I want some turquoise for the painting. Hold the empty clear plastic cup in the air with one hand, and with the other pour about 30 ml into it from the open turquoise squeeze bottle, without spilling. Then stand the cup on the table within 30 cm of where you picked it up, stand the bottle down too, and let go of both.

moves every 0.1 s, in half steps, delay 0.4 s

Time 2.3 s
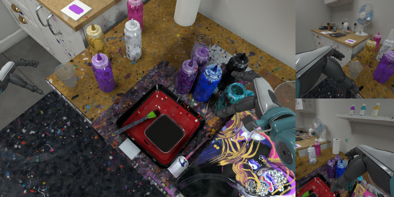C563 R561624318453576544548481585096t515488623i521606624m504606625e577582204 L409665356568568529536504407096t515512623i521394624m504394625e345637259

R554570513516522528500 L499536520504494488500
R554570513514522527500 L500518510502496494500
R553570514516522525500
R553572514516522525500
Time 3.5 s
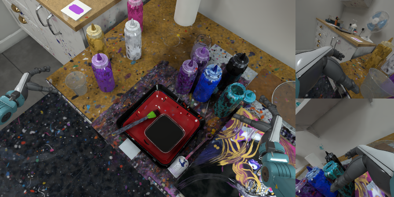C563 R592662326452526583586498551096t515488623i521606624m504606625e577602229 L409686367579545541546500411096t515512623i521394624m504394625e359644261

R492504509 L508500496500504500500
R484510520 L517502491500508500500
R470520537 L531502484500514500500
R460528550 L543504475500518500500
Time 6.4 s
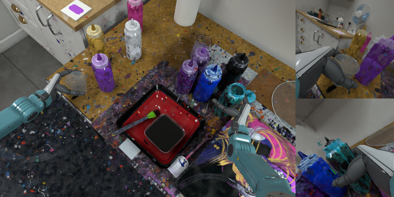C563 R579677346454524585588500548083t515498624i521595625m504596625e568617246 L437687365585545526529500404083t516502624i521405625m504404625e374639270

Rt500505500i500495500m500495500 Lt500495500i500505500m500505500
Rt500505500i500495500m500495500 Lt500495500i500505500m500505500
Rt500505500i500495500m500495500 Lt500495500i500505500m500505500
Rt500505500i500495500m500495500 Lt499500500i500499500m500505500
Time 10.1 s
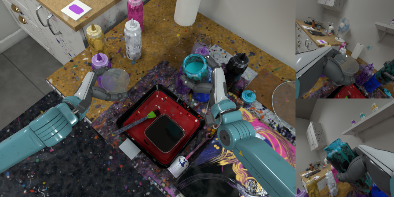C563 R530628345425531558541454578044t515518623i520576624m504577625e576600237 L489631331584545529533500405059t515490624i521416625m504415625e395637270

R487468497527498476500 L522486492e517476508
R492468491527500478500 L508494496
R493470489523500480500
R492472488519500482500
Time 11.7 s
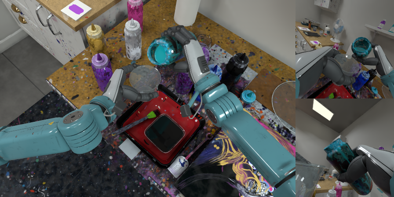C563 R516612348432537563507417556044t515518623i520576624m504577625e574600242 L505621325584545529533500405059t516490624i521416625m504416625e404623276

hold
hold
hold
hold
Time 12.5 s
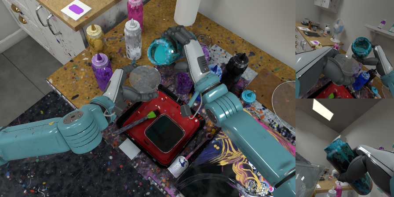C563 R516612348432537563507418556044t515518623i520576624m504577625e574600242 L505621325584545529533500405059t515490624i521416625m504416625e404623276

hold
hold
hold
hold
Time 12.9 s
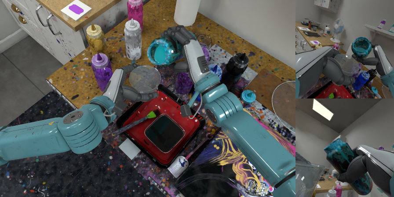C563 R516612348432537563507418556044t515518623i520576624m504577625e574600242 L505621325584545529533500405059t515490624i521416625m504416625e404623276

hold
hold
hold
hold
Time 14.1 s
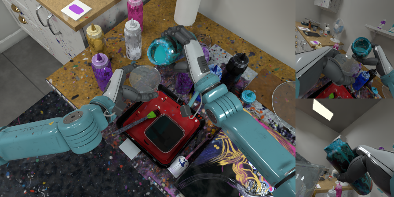C563 R516612348432537563507418556044t515518623i520576624m504577625e574600242 L505621325584545529533500405059t515490624i521416625m504416625e404623276

hold
hold
hold
hold
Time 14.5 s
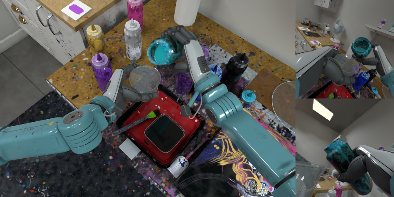C563 R516612348432537563507418556044t515518623i520576624m504577625e574600242 L505621325584545529533500405059t515490624i521416625m504416625e404623276

R488486486508498493500
R477474474514498488500
R479476475516498487500
R488486486516498487500
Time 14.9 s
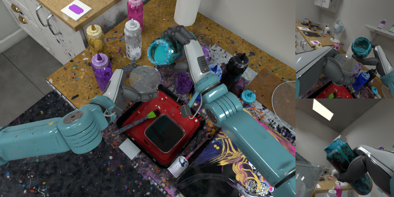C563 R516612348432537563507418556044t515518623i520576624m504577625e574600242 L505621325584545529533500405059t515490624i521416625m504416625e404623276

R497492495516500487500
R498492499516500487500
R498492499516500487500
R500492500516500487500
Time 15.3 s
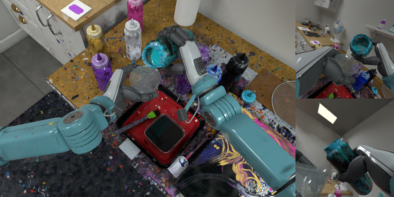C563 R512609345433536565502413550044t515518623i520576624m504577625e575599240 L505621325584545529533500405059t515490624i521416625m504416625e404623276

R500496500512500489500e499492504
R500496500508500493500
hold
hold
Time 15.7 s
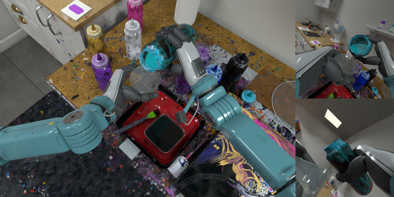C563 R512607344437534570493408538044t515518623i520576624m504577625e575600240 L505621325584545529533500405059t515490624i521416625m504416625e404623276

hold
hold
hold
hold
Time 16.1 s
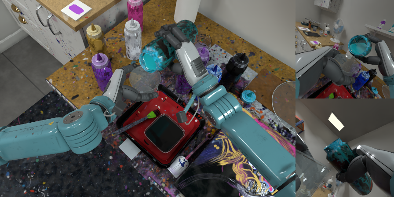C563 R512607344438533571489407534044t515518623i520576624m504577625e575599241 L505621325584545529533500405059t515490624i521416625m504416625e404623276

hold
hold
hold
hold
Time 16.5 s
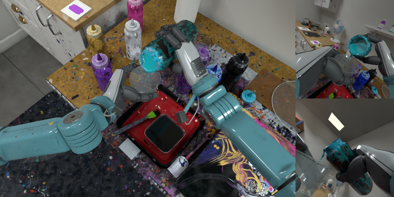C563 R512607344438533571489407534044t515518623i520576624m504577625e575599241 L505621325584545529533500405059t515490624i521416625m504416625e404623276

hold
hold
hold
hold
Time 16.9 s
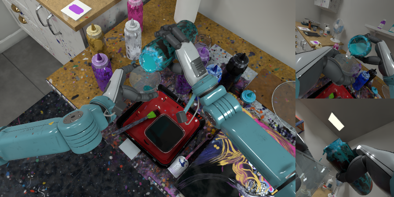C563 R512607344438533571489407534044t515518623i520576624m504577625e575599241 L505621325584545529533500405059t515490624i521416625m504416625e404623276

hold
hold
hold
R500498497503500497500
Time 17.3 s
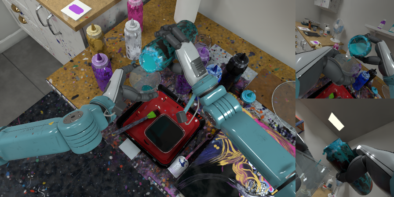C563 R512607344438533571489407534044t515518623i520576624m504577625e575599241 L505621325584545529533500405059t515490624i521416625m504416625e404623276

R500496497505500494500
hold
hold
hold
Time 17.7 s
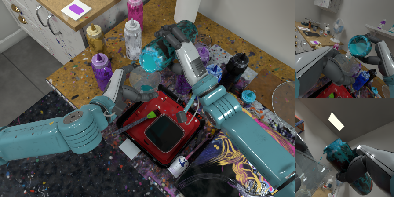C563 R512607344438533571489407534044t515518623i520576624m504577625e575599241 L505621325584545529533500405059t515490624i521416625m504416625e404623276

hold
hold
hold
hold
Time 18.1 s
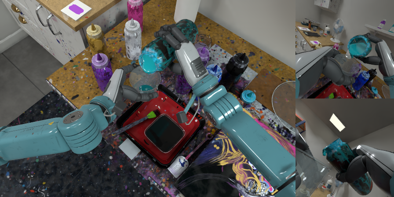C563 R512606344439533572487406532044t515518623i520576624m504577625e575599240 L505621325584545529533500405059t515490624i521416625m504416625e404623276

hold
hold
hold
hold
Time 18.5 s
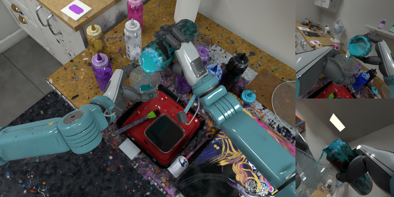C563 R512606344439533572487406532044t515518623i520576624m504577625e575599240 L505621325584545529533500405059t515490624i521416625m504416625e404623276

hold
hold
hold
hold
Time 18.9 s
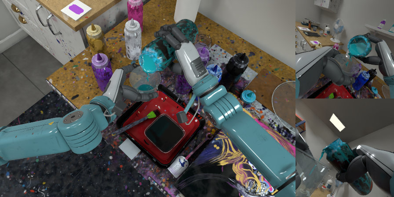C563 R512606344439533572487406532044t515518623i520576624m504577625e575599240 L505621325584545529533500405059t515490624i521416625m504416625e404623276

hold
hold
hold
hold
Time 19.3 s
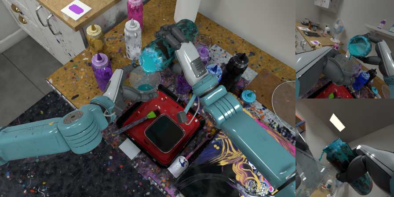C563 R512606344439533572487406532044t515518623i520576624m504577625e575599240 L505621325584545529533500405059t515490624i521416625m504416625e404623276

hold
hold
hold
hold
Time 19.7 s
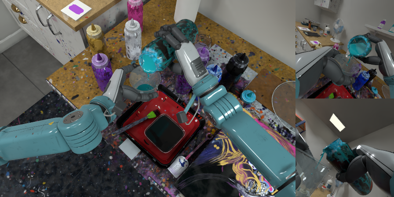C563 R512606344439533572487406532044t515518623i520576624m504577625e575599240 L505621325584545529533500405059t515490624i521416625m504416625e404623276

hold
hold
hold
hold
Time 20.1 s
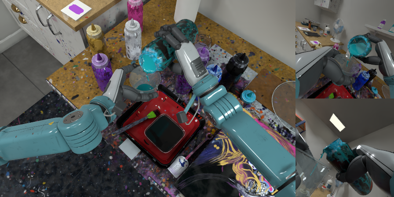C563 R512606344439533572487406532044t515518623i520576624m504577625e575599240 L505621325584545529533500405059t515490624i521416625m504416625e404623276

hold
hold
hold
hold
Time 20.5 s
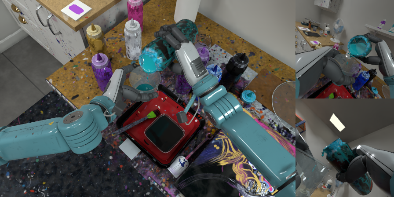C563 R512606344439533572487406532044t515518623i520576624m504577625e575599240 L505621325584545529533500405059t515490624i521416625m504416625e404623276

hold
hold
hold
hold
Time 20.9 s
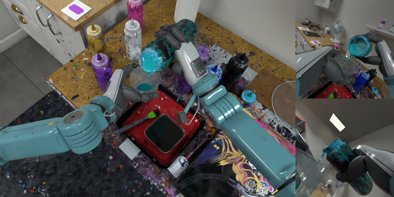C563 R512606344439533572487406532044t515518623i520576624m504577625e575599240 L505621325584545529533500405059t515490624i521416625m504416625e404623276

hold
hold
hold
hold
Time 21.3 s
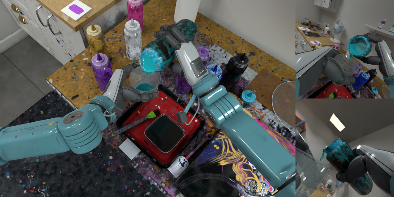C563 R512606344439533572487406532044t515518623i520576624m504577625e575599240 L505621325584545529533500405059t515490624i521416625m504416625e404623276

hold
hold
R500502500490500510500
R500506500479500517500
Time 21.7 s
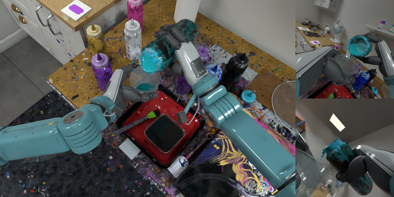C563 R512606344439533572487406532044t515518623i520576624m504577625e575599240 L505621325584545529533500405059t515490624i521416625m504416625e404623276

R500508500475500518500
R500504497478500518500
R500502497482500516500
R500500497487500510500
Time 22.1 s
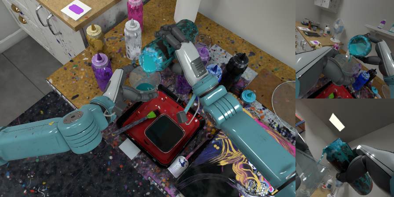C563 R512607344437534570492407537044t515518623i520576624m504577625e575599240 L505621325584545529533500405059t515490624i521416625m504416625e404623276

R498500499493500505500
hold
hold
hold
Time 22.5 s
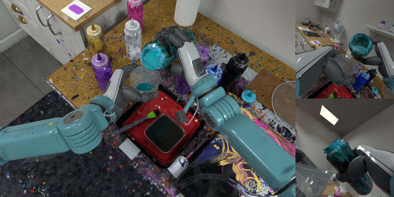C563 R512608344433536565502413549044t515518623i520576624m504577625e575599239 L505621325584545529533500405059t515490624i521416625m504416625e404623276

hold
hold
hold
hold
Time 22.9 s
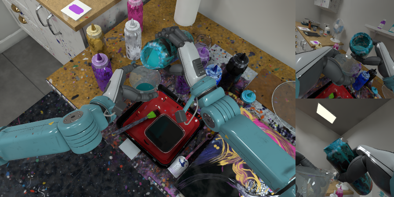C563 R512608344432536564504415552044t515518623i520576624m504577625e575599239 L505621325584545529533500405059t515490624i521416625m504416625e404623276

hold
hold
hold
R502500501497500500500
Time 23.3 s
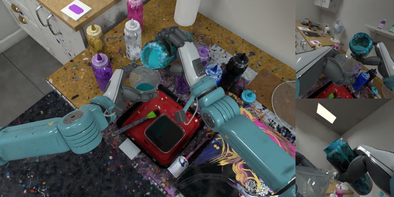C563 R512609344432536564504415552044t515518623i520576624m504577625e575599239 L505621325584545529533500405059t515490624i521416625m504416625e404623276

R505504504492500504500
R508510509487500510500
R511518512482500513500
R515528517476500517500 L497500500
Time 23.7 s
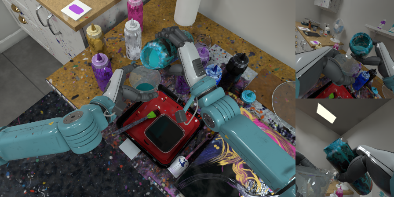C563 R512609344432536564504415552044t515518623i520576624m504577625e575599239 L505621325584545529533500405059t515490624i521416625m504416625e404623276

R516532518474500520500 L493504502e489490507
R517536517473500522500 L479512507e473486514
R518538512474502520500 L462522513e454486519
R530540501475506521500 L439538518e436506513
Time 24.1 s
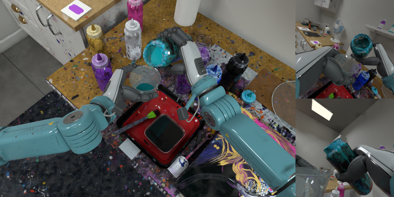C563 R513611345429537560510420560044t515518623i520576624m504577625e575599240 L505621325584545529533500405059t515490624i521416625m504416625e404623276

R541536487480512522500 L424546524
R561536472482518522500 L415552527
R573534463484522520500 L412556527
R585532458485526519500 L409556527e416524487
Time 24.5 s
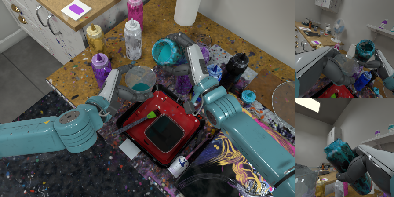C563 R517620349423536553523438575044t515518623i520576624m504577625e574600242 L499625327584545529533500406059t515490624i521416625m504416625e395622279

R587532455487526520500 L411556528e418516483
R587534455487526520500 L411556528e422516479
R586534456487528520500 L411558528e428516475
R584534465487528520500 L412558530e433512475
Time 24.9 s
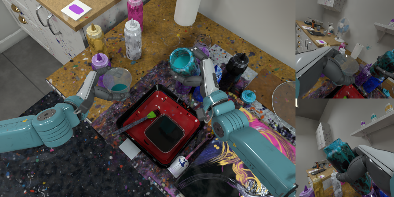C563 R528627344424532557540452578044t515518623i520576624m504577625e576599235 L483635332584545529533500405059t515490624i521416625m504416625e382628277

R583534479487526520500 L416556535
R582536504489526520500 L424560544
R577542523488524518500 L435560553
R572544542489524517500 L444564563499502502500
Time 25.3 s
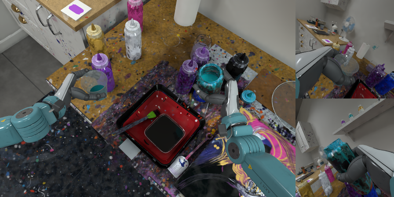C563 R549635334434526570563470571044t515518623i520576624m503577625e578595223 L462648339584545529533500405059t515490624i521416625m504416625e362632272

R567544551490524515500 L451564571
R557552548492520514500 L458566569502502501500
R544562538493516512500 L465568559
R527576524495512506500 L475566544500502500500
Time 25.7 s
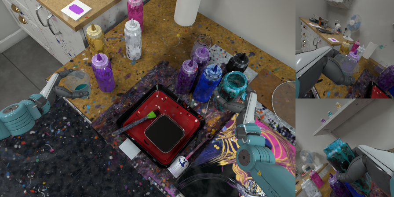C563 R565642335442524578577484562044t515518623i520576624m503577625e578596225 L449659347584545529532500405059t515490624i521416625m504416625e357634269

R513584513e478542549 L485562529
R505582504e477542545 L492554514
R502572501 L497544503
R500558500 L501528498
